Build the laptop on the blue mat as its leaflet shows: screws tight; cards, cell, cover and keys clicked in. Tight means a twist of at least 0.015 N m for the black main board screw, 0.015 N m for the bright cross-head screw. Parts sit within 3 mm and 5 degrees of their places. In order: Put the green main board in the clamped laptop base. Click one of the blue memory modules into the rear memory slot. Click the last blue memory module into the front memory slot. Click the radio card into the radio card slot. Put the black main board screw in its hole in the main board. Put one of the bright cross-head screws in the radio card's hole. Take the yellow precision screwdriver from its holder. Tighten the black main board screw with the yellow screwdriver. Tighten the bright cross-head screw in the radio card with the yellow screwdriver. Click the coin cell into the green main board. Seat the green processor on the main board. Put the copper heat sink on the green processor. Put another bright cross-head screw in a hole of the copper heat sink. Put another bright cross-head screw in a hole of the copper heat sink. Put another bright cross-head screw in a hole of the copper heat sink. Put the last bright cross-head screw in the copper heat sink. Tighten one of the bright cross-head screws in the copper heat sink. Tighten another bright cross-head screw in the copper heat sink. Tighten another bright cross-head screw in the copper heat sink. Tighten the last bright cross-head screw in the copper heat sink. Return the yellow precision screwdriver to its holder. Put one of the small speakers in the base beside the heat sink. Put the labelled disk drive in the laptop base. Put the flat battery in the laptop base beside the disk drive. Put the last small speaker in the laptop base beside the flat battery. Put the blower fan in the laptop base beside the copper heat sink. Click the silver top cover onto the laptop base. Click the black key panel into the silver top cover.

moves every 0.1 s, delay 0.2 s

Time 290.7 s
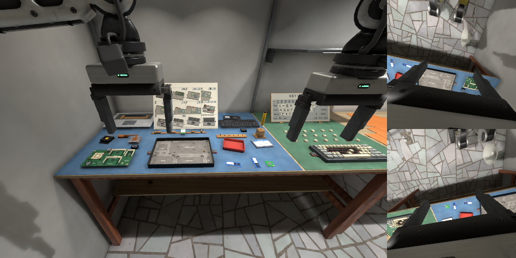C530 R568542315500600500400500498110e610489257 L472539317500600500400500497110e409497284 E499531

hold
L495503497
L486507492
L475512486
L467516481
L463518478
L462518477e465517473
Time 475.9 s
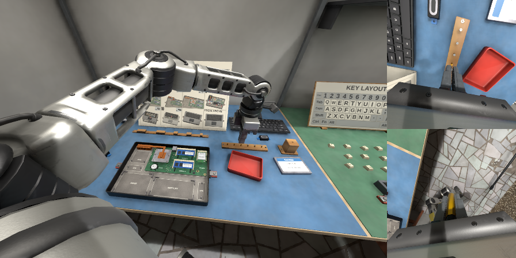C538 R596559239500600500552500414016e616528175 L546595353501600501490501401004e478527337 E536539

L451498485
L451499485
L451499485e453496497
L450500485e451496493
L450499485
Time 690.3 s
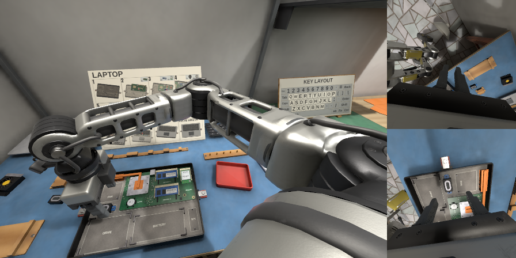C539 R444594295500600500478500598068e506541333 L405559234500600500425500566016e390520165 E461539

R553501522500481499500
R553502522500480499500
R552502522500480499500
R552501521500481499500
R552501521499481499500
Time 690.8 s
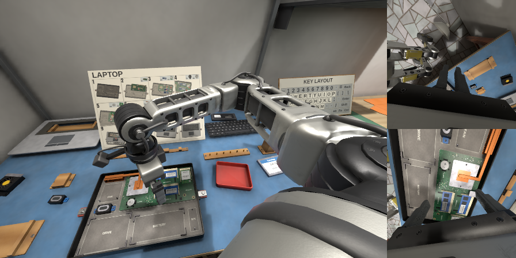C539 R474595308500600500443500582110e535540342 L405559234500600500425500566016e390520165 E461539

R553501521499480499500
R553501520500480500500
R554500516500481500500
R554500514500481499500
R555500511500480499500
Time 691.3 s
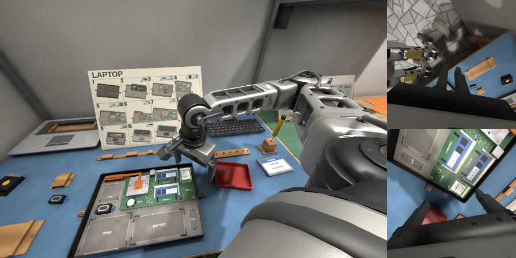C539 R500595318500600500419500559110e570538337 L405559234500600500425500566016e390520165 E461539

R555500509500480500500
R556499508501481500500
R556499508501481499500e543490444
R555499509500480499500
R555500509500480499500
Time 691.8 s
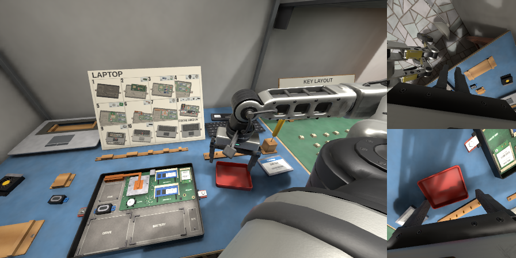C539 R533595324500600500403499523110e601532313 L405559234500600500425500566016e390520165 E461539

R556500508500481499500
R555499508500481500500e514493449
R550499507500482500500e507496460
R542501506500485499500e504497471
R527506504500490499500
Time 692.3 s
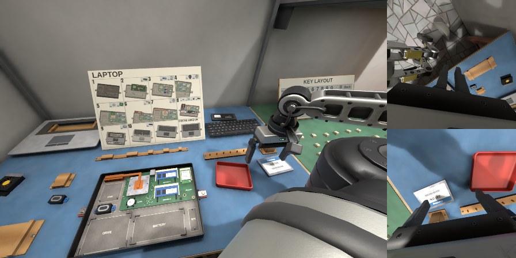C539 R563595329499600500401499487110e615527283 L405559234500600500425500566016e390520165 E461539

R513510502500495499500
R504507501
hold
R500500500500500500500
hold
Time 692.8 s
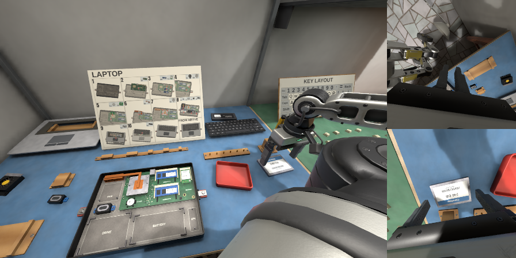C539 R573597330500600500403500475110e616525275 L405559234500600500425500566016e390520165 E461539

hold
R500509500
R500517500
R500517500
R500512500
R500507500
hold
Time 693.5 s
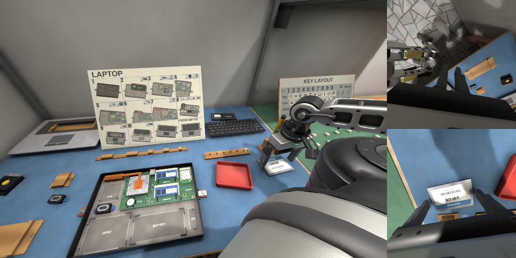C539 R573602330500600500403500475110e616525277 L405559234500600500425500566016e390520165 E461539

hold
hold
R499499500500500500460
R499499500500500500460
R500500500500500500460
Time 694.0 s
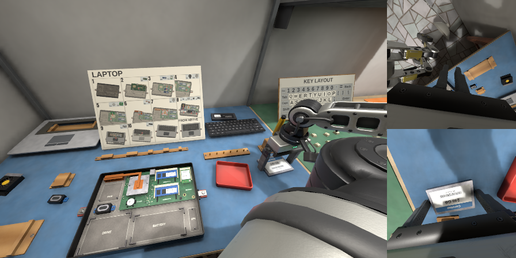C539 R573604330500600500403500475110e616525277 L405559234500600500425500566016e390520165 E461539

R500500500500500500490
R500493500500500500490
R498481500500500500490e501502494
R488474499
R470477497500501500500
R455485496500502499500
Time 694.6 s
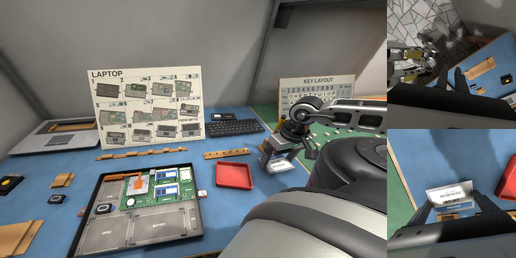C539 R573601330500600500403500475099e616526276 L405559234500600500425500566016e390520165 E461539

R448494495500502499500
R446499495
R445500495500502500500
R445500495500502499500
R446500495500502499500
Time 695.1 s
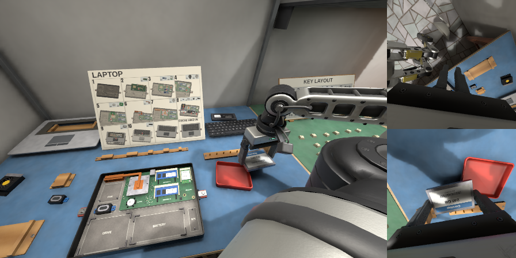C539 R553594328502600500403502477099e611528294 L405559234500600500425500566016e390520165 E461539

R446500495500502500500
R445499495500502500500
R445499493500502500500e444508545
R446500491500502500500
R449500486501501499500
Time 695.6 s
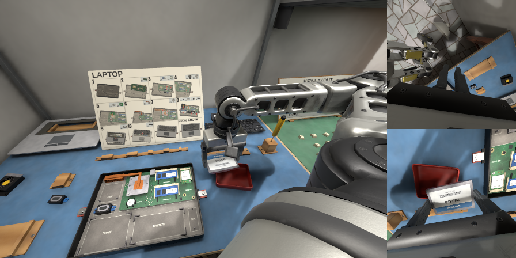C539 R523594326503600500402503480099e590535325 L405559234500600500425500566016e390520165 E461539

R451500477500501499500
R453499471500502500500
R455500467
R457500466
R457500466e439501500
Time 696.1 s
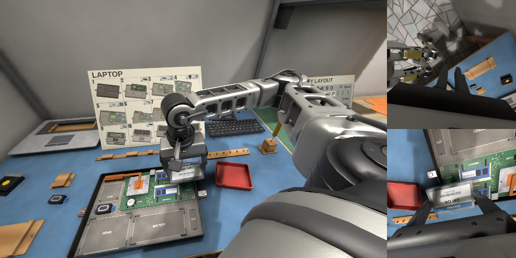C539 R495594317506600501402506484099e557538341 L405559234500600500425500566016e390520165 E461539

R457500466
R457500466
R457500466500500500500
R457500467
R459500469
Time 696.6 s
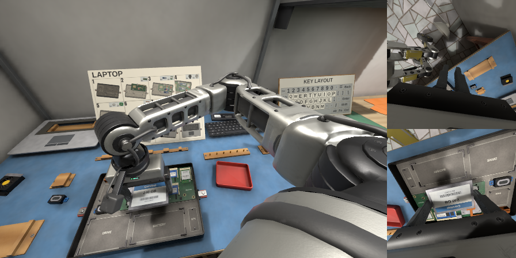C539 R469594297506600501401506485099e524540340 L405559234500600500425500566016e390520165 E461539

R464500472
R474503479
R485508489
R494509497
R499505500
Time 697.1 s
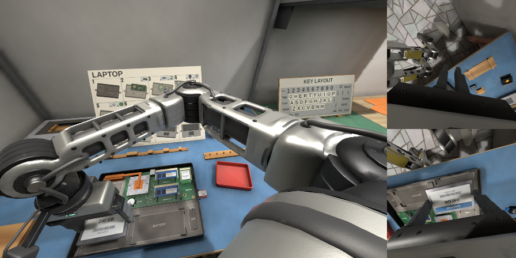C539 R449595281506600501401506485099e500541329 L405559234500600500425500566016e390520165 E461539

R500501500
hold
hold
R501507500
R501515500
R501515501
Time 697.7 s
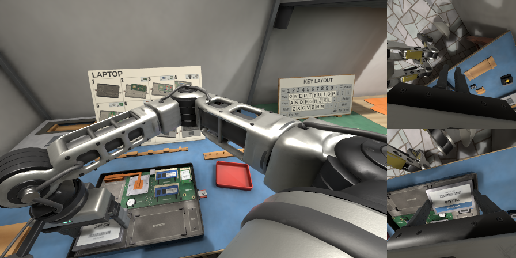C539 R447597280505600501401506485099e498542328 L405559234500600500425500566016e390520165 E461539

R501510500
R500505500
R500502500
hold
hold
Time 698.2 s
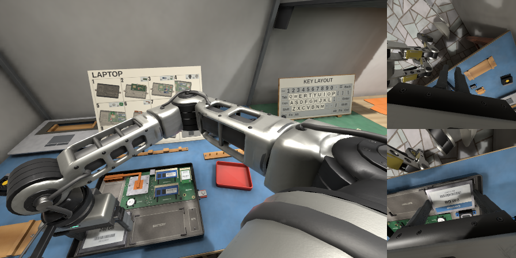C539 R448603280506600501401506485099e499545327 L405559234500600500425500566016e390520165 E461539

R500500500500500500500
hold
hold
hold
R500500500500500500510
R500501500500500501504
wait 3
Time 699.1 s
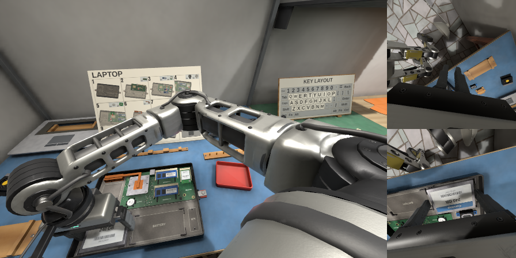C539 R448603280506600501401506485107e499545327 L405559234500600500425500566016e390520165 E461539

hold
R500500500500500501500
R500498500499500504500
R501496500499500508500
R501496500499500510500
R500496500498500509500
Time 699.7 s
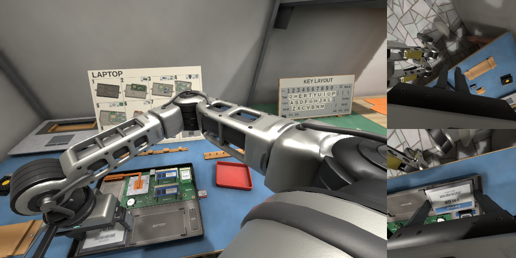C539 R448603280503600500401503485103e500545328 L405559234500600500425500566016e390520165 E461539

R500497501499500507500
R499498500499500504500
R497499499
R495497499
R497489500
